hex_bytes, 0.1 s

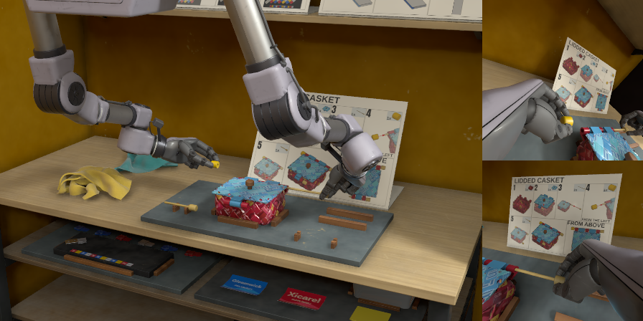R 211 605 1546, -50 82 27, 48 0 88, 12, tips 15 32 125, 21 59 126, 5 59 125, -12 43 57, -28 40 52. L -82 571 1694, 81 42 -40, -45 0 -89, 13, tips 15 -31 125, 22 -59 125, 5 -59 126, -11 -41 61, -27 -39 55. Base. Camera 1484, 0 32 95, 100 1 0

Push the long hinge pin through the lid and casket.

8907FA861800800800FFF8008008008008008008008008008007FA80C800800800800800800800800800FFF800800800800800800800800800800800800800800800800800800
